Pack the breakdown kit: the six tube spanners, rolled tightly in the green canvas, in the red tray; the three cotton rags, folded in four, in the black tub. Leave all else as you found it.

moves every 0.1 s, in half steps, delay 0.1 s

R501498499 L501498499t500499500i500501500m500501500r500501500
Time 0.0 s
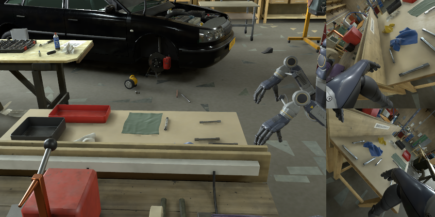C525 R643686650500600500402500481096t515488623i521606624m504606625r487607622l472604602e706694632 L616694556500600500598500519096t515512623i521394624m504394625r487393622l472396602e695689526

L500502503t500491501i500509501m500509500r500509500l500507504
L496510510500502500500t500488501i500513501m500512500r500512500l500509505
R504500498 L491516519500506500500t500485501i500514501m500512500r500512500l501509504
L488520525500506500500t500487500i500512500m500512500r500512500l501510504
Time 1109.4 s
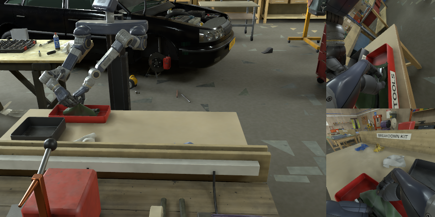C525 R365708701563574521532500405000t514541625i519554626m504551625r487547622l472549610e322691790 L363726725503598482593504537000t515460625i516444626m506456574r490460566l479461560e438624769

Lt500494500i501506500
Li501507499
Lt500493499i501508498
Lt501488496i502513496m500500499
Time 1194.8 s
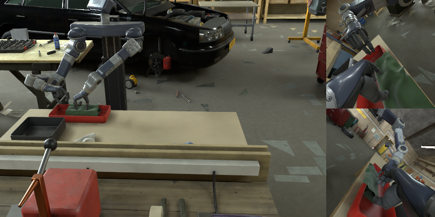C525 R337717726546587486588453497034t515522625i524571625m506571626r490540566l479539560e307707801 L367726719500600496600500495034t515487625i515419625m507457574r490460566l479461560e451634748

R510524498505502488500 Li500502500
R514522499502498491500
R517522499502498491500
R514520499503500494500
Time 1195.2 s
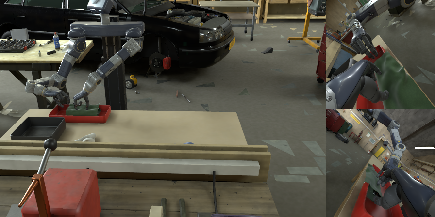C525 R340722726554584488584445495034t515522625i524571625m506571626r490540566l479539560e310709801 L367726719500600496600500495033t515487625i515420625m507457574r490460566l479461560e451634748

R513518501503500494500 Li500501500
R510514501501498496500
R507508501500498497500
R504502501
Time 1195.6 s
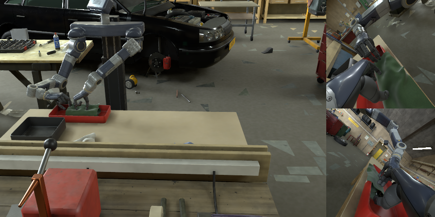C525 R342726726557582490582443495034t515522625i524571625m506571626r490540566l479539560e311709800 L367726719500600496600500495033t515487625i515420625m507457574r490460566l479461560e451634748

Lt500499500
Lt500499499
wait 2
Lt500501501
Lt500501501i499500500
Rt500499500i500501500m500501500 L503496503t500495501i500505500
R503498503 L506490503499500504500t500495500
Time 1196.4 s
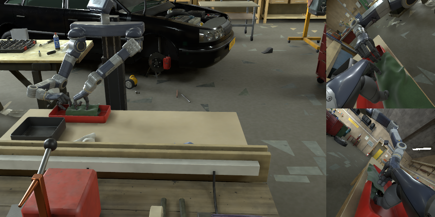C525 R342726726557582490582443495034t515522625i524571625m506571626r490540566l479539560e311709801 L367726719500600496600500495033t515487625i515420625m507457574r490460566l479461560e451634748

R504500504500500497500 L506482503497500506500t500495500i500505500
R506500503501500496500 L507474504498500509500t500498500i500502500
R506500503500498494500 L510470507498502509500t501487498i502513498m500500498r500500499l500499499
R506502503500498494500 L516472504498502511500t500497500i500502500m499500500r500500501l500499500
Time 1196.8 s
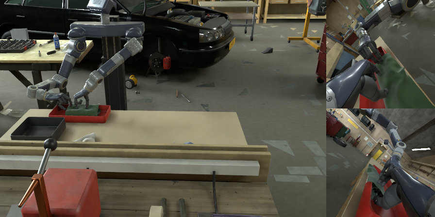C525 R343726726559580490580441495036t515521625i524572625m506572626r490540566l479539560e311710800 L368722719495600495600504495024t515481625i515426625m507457574r490460566l479461560e456632748

R506504503501500496500 L520476505496502513500m500500501r500500501
R506502503501500496500 L527482506499502513500l500500501
R506500503 L530486506501504514500
R506500503500500497500 L531490504499506516500
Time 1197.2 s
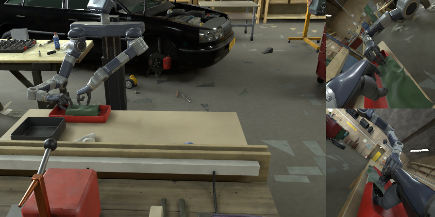C525 R344727726562578491578438495036t515521625i524572625m506572626r490540566l479539560e312710800 L372717720486599493599514493021t515478625i515428625m507457574r490460567l479461560e468634749

R506502503500500497500 L533494506499506516500r500500499
R506502503500500497500 L533494506498504514500
R504502501500498497500 L533492506499504513500
R504500501500498497500 L533492506501506514500
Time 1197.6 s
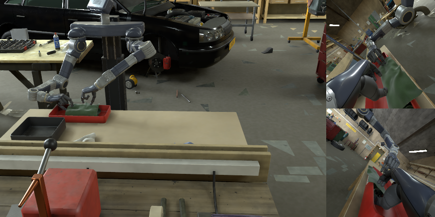C525 R345727726563577491577436495036t515521625i524572625m506572626r490540566l479539560e313710800 L379716721475596493596524489021t515479625i515427625m507457574r490460566l479461560e479641752

R504500501500500497500 L531494504501506514500
R506502503 L531494504499504513500
R506502503501500499500 L533494506498504514500
R506500503501500496500 L533496506499504516500
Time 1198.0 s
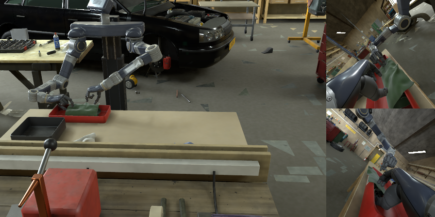C525 R346728726565576492576435496036t515521625i524572625m506572626r490540566l479539560e313710800 L385714721465593493593534485021t515479625i515427625m507457574r490460566l479461560e489648757

R507500501 L531502507502504515500
R510502501 L528510505502504515500
R514502502500498497500 L524518503504502517500
R517500502 L517526502505500515500
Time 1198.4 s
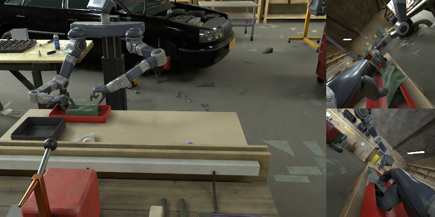C525 R347728726566574492574433495036t515521625i524572625m506572626r490540566l479539560e314711800 L391715722453588495587545483021t515479625i515427625m507457574r490460566l479461560e495659762

R518500501 L513528504506498514500
R516500501 L511526502505498513500
R514500502 L510522504503498511500
R511500502 L509516502502500507500
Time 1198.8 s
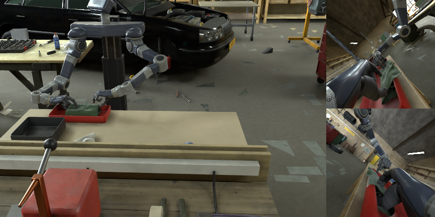C525 R351728726567574493574432496036t515521625i524572625m506572626r490540566l479539560e315711800 L394721723444583498582555486021t515479625i515427625m507457574r490460566l479461560e497669766

R507498501 L504510501502500504500
R503498500499500499500 L501504501
hold
hold
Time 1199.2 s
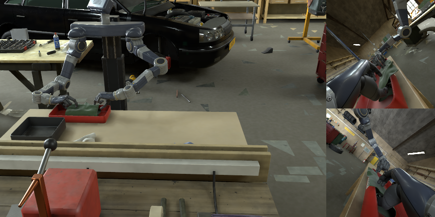C525 R352728726568573492573432496036t515521625i524572625m506572626r490540566l479539560e316712800 L394723723442581499581558486021t515479625i515427625m507457574r490460566l479461560e497671767

R502496504501502501500t500503500i500499500m500497500 L500500503
R502494504t500506500i500495500m500494500
R502494504m500494500
R500494503500500503500t500505500i500495500m500494500
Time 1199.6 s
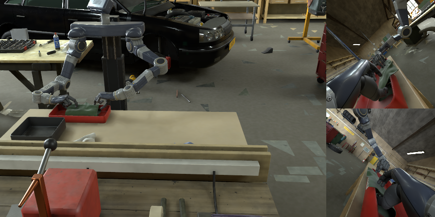C525 R353728726567574492574433495028t515525625i524569625m506568626r490540566l479539560e316712801 L394723723442581499581558486021t515479625i515427625m507457574r490460566l479461560e497671767

R501496501t500505500i500495500m500494500
R501496501500500503500t500505500i500495500m500494500
R501496501500500503500t500505500i500495500m500494499
R501496501500500503500t500505500i500495500m500494499
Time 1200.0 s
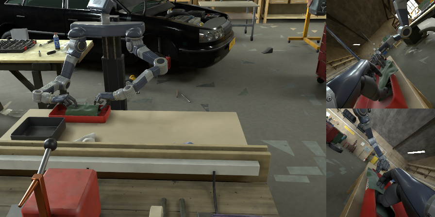C525 R353727726566575492575434495016t515531625i524563625m506560626r490540566l479539560e316712801 L394723723442581499581558486021t515479625i515427625m507457574r490460566l479461560e497671767

R501496501500500503500t500505500i500495500m500494500
R501496501t500505500i500495500m500495500
Rt500505500i500495500m500495500
R500498503t500506500i500494500m500494500
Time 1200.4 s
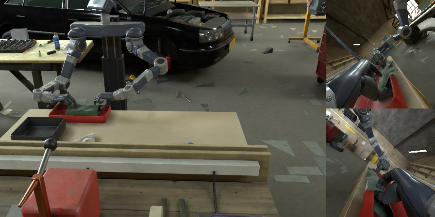C525 R353727726564576493576435495004t515537625i524557626m506553625r490540566l479539560e316712801 L394723723442581499581558486021t515479625i515427625m507457574r490460566l479461560e497671767

Rt500506500i500494500m500494500
Rt500508499i500493499m500494499
Rt500504498i499493498
Rt500511496m499493496
